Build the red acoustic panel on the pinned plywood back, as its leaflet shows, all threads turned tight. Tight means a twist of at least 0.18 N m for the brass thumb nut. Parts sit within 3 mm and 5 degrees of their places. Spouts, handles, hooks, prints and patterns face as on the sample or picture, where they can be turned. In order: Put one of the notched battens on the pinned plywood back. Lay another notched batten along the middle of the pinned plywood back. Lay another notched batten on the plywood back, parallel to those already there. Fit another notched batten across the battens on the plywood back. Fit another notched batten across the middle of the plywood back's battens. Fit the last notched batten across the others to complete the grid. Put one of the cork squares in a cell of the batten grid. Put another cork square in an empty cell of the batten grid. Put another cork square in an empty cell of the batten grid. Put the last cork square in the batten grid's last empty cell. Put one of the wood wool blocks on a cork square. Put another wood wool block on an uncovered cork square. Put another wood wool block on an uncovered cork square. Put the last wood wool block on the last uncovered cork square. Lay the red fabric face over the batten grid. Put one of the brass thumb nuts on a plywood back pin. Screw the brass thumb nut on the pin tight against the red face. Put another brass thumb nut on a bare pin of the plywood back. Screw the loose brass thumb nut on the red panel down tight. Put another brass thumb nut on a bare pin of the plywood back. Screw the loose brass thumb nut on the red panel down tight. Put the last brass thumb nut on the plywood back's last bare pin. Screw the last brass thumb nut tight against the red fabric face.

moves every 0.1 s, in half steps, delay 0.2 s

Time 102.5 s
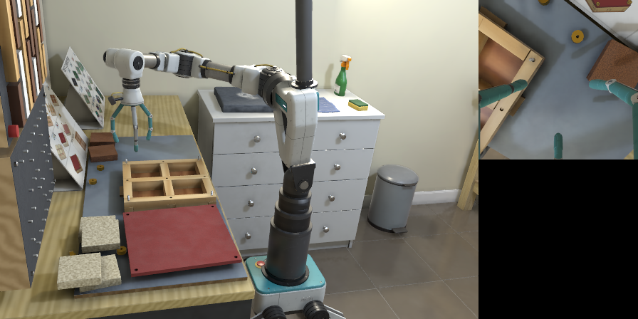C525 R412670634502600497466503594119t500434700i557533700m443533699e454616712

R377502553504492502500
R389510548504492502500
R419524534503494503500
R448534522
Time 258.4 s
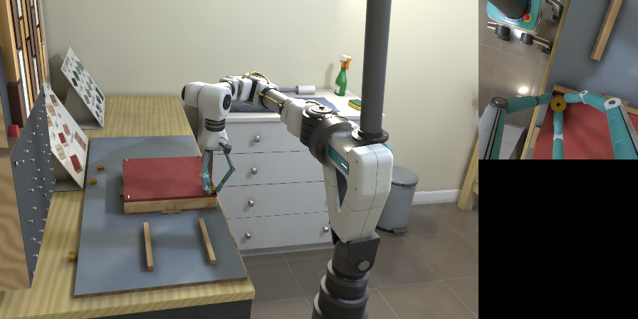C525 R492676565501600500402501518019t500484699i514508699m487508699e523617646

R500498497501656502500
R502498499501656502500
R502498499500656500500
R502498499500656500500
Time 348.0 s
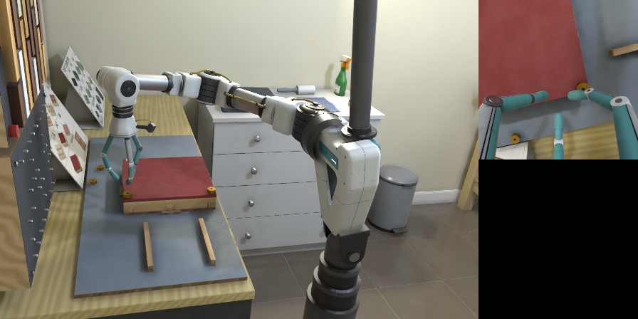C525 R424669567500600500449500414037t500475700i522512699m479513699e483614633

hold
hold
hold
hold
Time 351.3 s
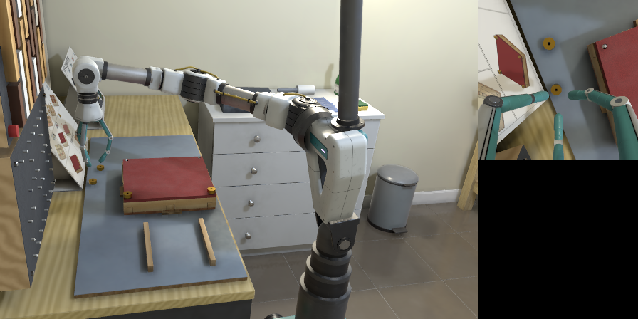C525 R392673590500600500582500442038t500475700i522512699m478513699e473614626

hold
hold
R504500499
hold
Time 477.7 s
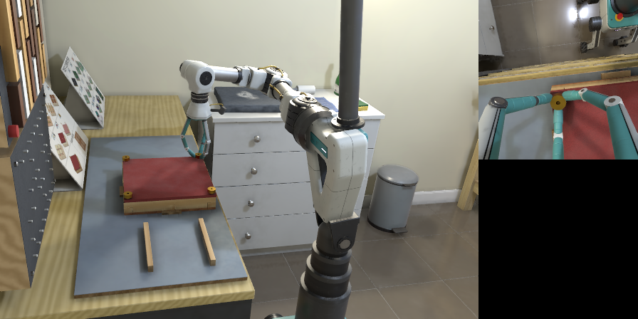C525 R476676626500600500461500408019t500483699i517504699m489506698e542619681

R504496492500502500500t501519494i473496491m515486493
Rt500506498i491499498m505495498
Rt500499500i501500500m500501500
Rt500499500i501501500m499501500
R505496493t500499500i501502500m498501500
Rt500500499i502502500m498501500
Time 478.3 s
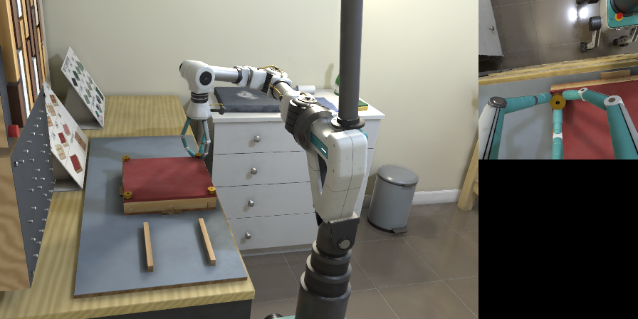C525 R476676625500600500461500408023t500479700i518504699m488506699e542619681

Rt500497499i504504500m494504500
Rt500496499i504505500m493505500
Ri502505501m494504501
Rt500499501
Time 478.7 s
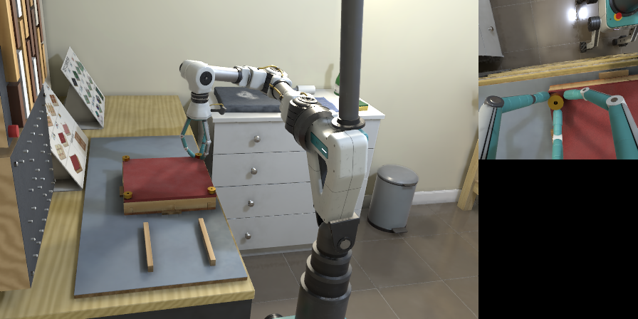C525 R476675624500600500460500408031t500476699i521508699m483509699e542619681

Ri500502500
Rt500501500m499501500
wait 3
R502476499
R503454500
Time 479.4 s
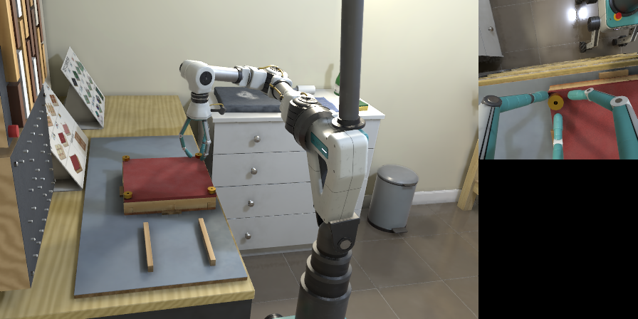C525 R476676625500600500460500408038t500475699i522512699m478513699e542619681

R504430505
R509416514
R514406535
R520402551
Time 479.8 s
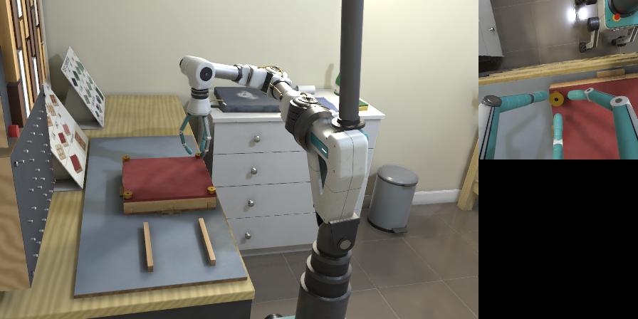C525 R476669625500600500460500408038t500475699i522512699m478513699e541619681

R523414559
R522430552
R515454534e521494503
Re513494503
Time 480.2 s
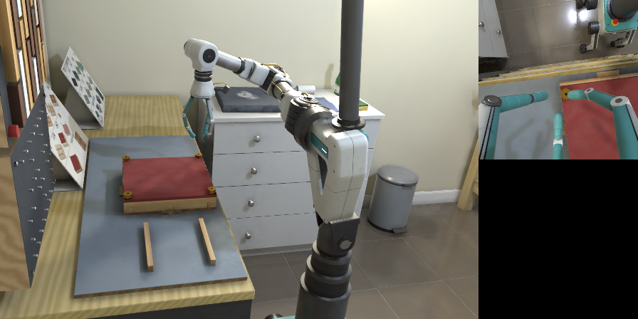C525 R478655633500600500460500408038t500475699i522512699m478513699e544618681

hold
hold
hold
hold
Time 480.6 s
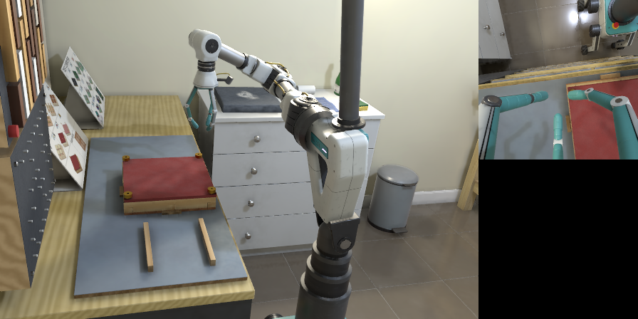C525 R480651636500600500460500408038t500475699i522512699m478513699e545617681

hold
hold
hold
hold
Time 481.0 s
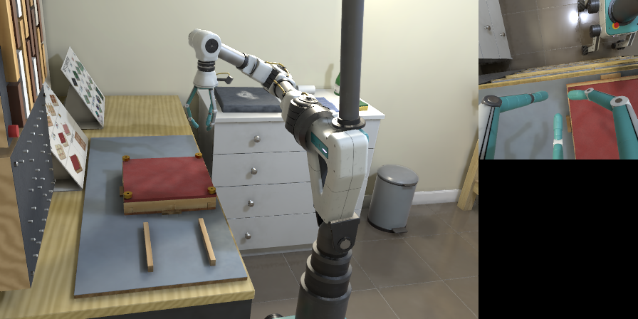C525 R480651636500600500460500408038t500475699i522512699m478513699e545617681

hold
hold
hold
hold
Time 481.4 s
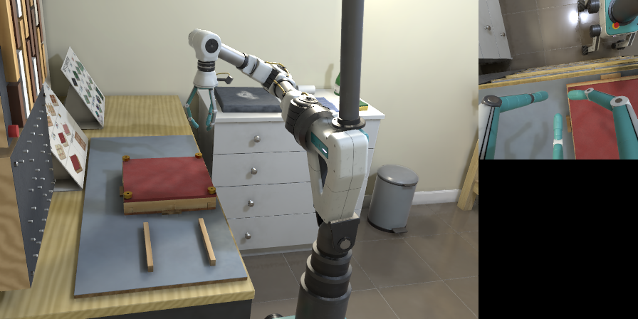C525 R480651636500600500460500408038t500475699i522512699m478513699e545617681

done
